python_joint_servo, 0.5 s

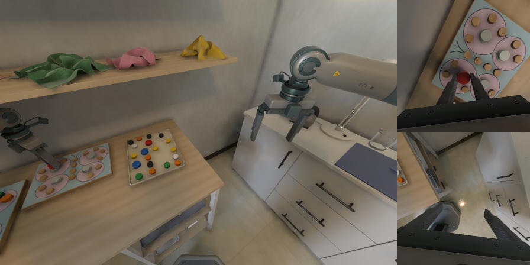R joints 106 53 -88 117 -75 98 -115, 515 -270 240, 0 0 -100, 0 -100 0, 128. L joints 64 79 -64 77 -95 90 158, 515 702 63, 0 0 -100, -34 -94 0, 40. Torso joints 629. Base. Camera 139 3 584, 76 1 -65, 1 -100 0
right.servo_j([1.847, 0.919, -1.541, 2.038, -1.308, 1.715, -2.000])
right.gripper.move(0.128)
left.servo_j([1.120, 1.375, -1.113, 1.352, -1.658, 1.564, 2.755])
left.gripper.move(0.040)
torso.move(0.629)
base.move(0.000, 0.000, 0.000)

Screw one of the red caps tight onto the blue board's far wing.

left.servo_j([1.116, 1.375, -1.110, 1.307, -1.659, 1.561, 2.774])
left.gripper.move(0.032)
